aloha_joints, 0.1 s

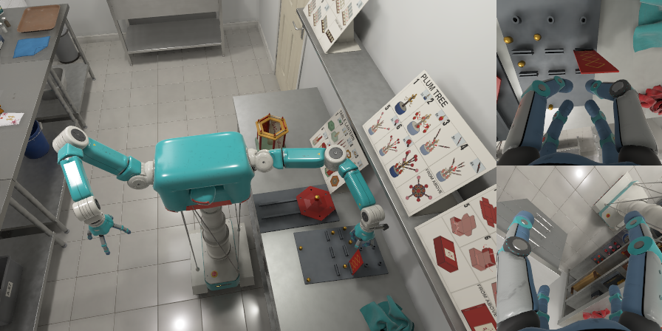R joints 12 144 0 118 -35 78 109, 294 -385 1283, 0 0 -100, 0 100 0, 126, tips 0 -73 123, 72 0 123, 0 72 123, -72 0 123. L joints 48 97 -54 76 -77 78 35, 418 645 1103, 13 -1 -99, 73 68 9, 26, tips 0 20 123, 20 0 123, 0 -20 123, -20 0 123. Torso joints 560. Base. Camera 890 65 2451, -58 10 -81, 16 99 0
[0.846, 1.686, -0.944, 1.319, -1.338, 1.359, 0.614, 0.21, 0.000, 0.020, 0.123, 0.020, 0.000, 0.123, 0.000, -0.020, 0.123, -0.020, 0.000, 0.123, 0.204, 2.520, -0.004, 2.055, -0.618, 1.364, 1.906, 1.00, 0.000, -0.073, 0.123, 0.072, 0.000, 0.123, 0.000, 0.072, 0.123, -0.072, 0.000, 0.123, 0.560, 0.000, 0.000, 0.000]

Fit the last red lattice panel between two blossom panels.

[0.845, 1.687, -0.944, 1.320, -1.337, 1.358, 0.614, 0.21, 0.000, 0.019, 0.123, 0.020, 0.000, 0.123, 0.000, -0.020, 0.123, -0.020, 0.000, 0.123, 0.207, 2.520, -0.005, 2.056, -0.619, 1.364, 1.907, 1.00, 0.000, -0.073, 0.123, 0.072, 0.000, 0.123, 0.000, 0.072, 0.123, -0.072, 0.000, 0.123, 0.560, 0.025, 0.000, 0.000]
